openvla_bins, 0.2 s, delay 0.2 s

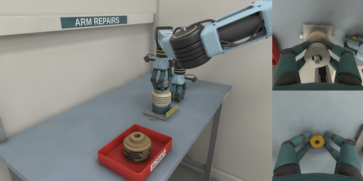R 220 36 1042, 1 93 37, -51 32 -80, 36, tips 19 -25 131, 19 27 131, -19 27 131, -19 -27 131. L 114 -21 876, 1 93 37, 55 -31 77, 31, tips 19 23 130, 19 -24 131, -19 -26 131, -19 25 131. Base. Camera 438, -1 -93 -37

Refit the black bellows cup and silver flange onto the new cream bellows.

128 128 128 128 128 128 77 128 128 128 128 128 128 128 128 128 128 128 128 128 128 128 128 128 128 37 128 128 128 128 127 128 128 127 128 128 128 128 128 128 128
